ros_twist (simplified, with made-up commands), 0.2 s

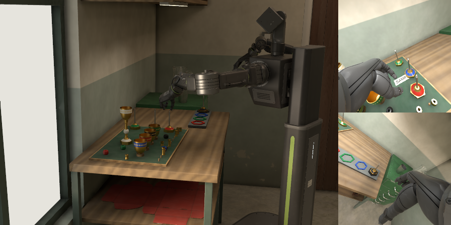R 441 -339 1030, 0 0 -100, 97 26 0, 81, tips 13 -10 103, 18 89 104, 3 90 105, -11 90 102, -24 88 86. L 461 332 909, 17 -37 -91, -90 -43 0, 14, tips 12 -21 104, 13 -58 105, 5 -37 62, -8 -34 56, -18 -33 50. Base. Camera -925 1950 1394, 63 -74 -23, -76 -65 1

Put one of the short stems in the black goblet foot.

right_twist: {linear: {x: 0.000, y: 0.000, z: 0.000}, angular: {x: 0.00, y: 0.00, z: 0.00}}
right_gripper: {position: 0.081}
right_thumb: {thumb_x: 0.000, thumb_y: 0.000, thumb_z: 0.000}
right_index: {index_x: 0.000, index_y: 0.000, index_z: 0.000}
right_middle: {middle_x: 0.000, middle_y: 0.000, middle_z: 0.000}
right_ring: {ring_x: 0.000, ring_y: 0.000, ring_z: 0.000}
right_little: {little_x: 0.000, little_y: 0.000, little_z: 0.000}
left_twist: {linear: {x: -0.066, y: 0.226, z: -0.021}, angular: {x: 0.05, y: 0.01, z: 0.22}}
left_gripper: {position: 0.014}
left_thumb: {thumb_x: 0.000, thumb_y: 0.000, thumb_z: 0.000}
left_index: {index_x: 0.000, index_y: 0.000, index_z: 0.000}
left_middle: {middle_x: 0.000, middle_y: 0.000, middle_z: 0.000}
left_ring: {ring_x: 0.000, ring_y: 0.000, ring_z: 0.000}
left_little: {little_x: 0.000, little_y: 0.000, little_z: 0.000}
cmd_vel: {linear: {x: 0.000, y: 0.000}, angular: {z: 0.00}}
